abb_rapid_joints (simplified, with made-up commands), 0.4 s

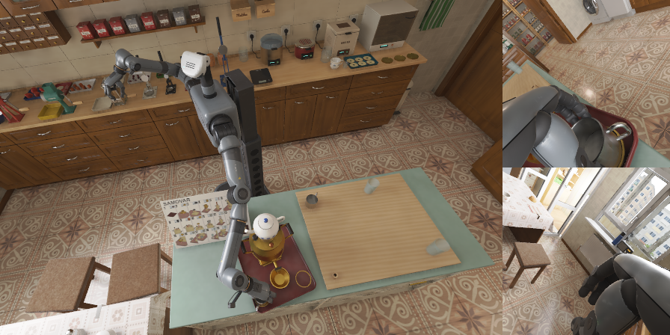R joints 5 81 31 125 83 -81 23, 503 -372 484, 18 3 -98, 97 17 18, 28, tips 17 25 123, 26 69 125, 6 69 124, -13 40 67. L joints 8 56 13 35 16 -80 103, 222 842 55, 0 0 -100, 80 -60 0, 62, tips 16 -7 124, 27 -85 125, 6 -86 125, -14 -43 56. Torso joints 678. Base. Camera 250 1003 1238, -21 -57 -80, -90 44 -8
T_ROB_R: MoveAbsJ [4.9,80.8,30.6,124.8,83.0,-80.7,23.5], v10, fine, tool0;
T_ROB_R: g_MoveTo 27.9;
T_ROB_R: Set_thumb [16.7,24.8,123.3];
T_ROB_R: Set_index [25.6,69.5,124.7];
T_ROB_R: Set_middle [5.6,68.9,124.2];
T_ROB_R: Set_ring [-13.1,40.0,66.5];
T_ROB_L: MoveAbsJ [7.7,56.4,12.6,35.3,16.4,-79.9,102.7], v10, fine, tool0;
T_ROB_L: g_MoveTo 61.6;
T_ROB_L: Set_thumb [16.4,-7.3,123.6];
T_ROB_L: Set_index [27.0,-84.6,124.6];
T_ROB_L: Set_middle [5.6,-86.2,124.9];
T_ROB_L: Set_ring [-13.6,-43.0,56.3];
Set_torso [677.6];
Set_base [0.0,0.0,0.0];

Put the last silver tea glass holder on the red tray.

T_ROB_R: MoveAbsJ [4.9,80.9,30.5,124.8,83.0,-80.7,23.5], v10, fine, tool0;
T_ROB_R: g_MoveTo 27.7;
T_ROB_R: Set_thumb [16.8,24.9,123.3];
T_ROB_R: Set_index [25.5,68.6,124.3];
T_ROB_R: Set_middle [5.6,69.1,124.2];
T_ROB_R: Set_ring [-13.2,40.0,65.8];
T_ROB_L: MoveAbsJ [0.0,59.3,21.8,51.3,16.7,-92.2,100.3], v200, fine, tool0;
T_ROB_L: g_MoveTo 76.6;
T_ROB_L: Set_thumb [16.5,0.0,123.6];
T_ROB_L: Set_index [28.1,-93.3,124.6];
T_ROB_L: Set_middle [5.6,-93.9,124.9];
T_ROB_L: Set_ring [-13.6,-40.0,62.3];
Set_base [-0.1,0.0,0.0];
